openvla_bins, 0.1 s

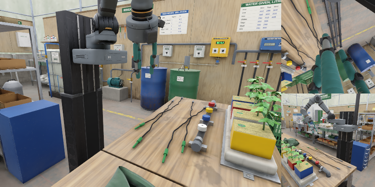R 9 -92 605, 2 72 70, -100 -3 7, 52. Base. Camera 320, 2 -97 -25

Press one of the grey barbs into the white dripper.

147 128 133 133 138 133 103 128 128 128
